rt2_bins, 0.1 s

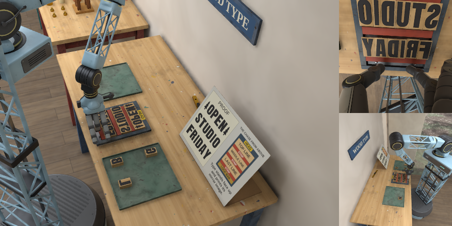R 260 -192 912, 0 1 -100, -60 -80 -1, 55, tips 0 -40 176, 30 122 159, 0 38 178, -30 123 159. Base. Camera -603 -1003 2139, 64 31 -71, 49 -87 5

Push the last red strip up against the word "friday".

0 128 128 125 128 128 128 162 128 128 128 128 128 128 128 128 128 128 128 128 128 128 128
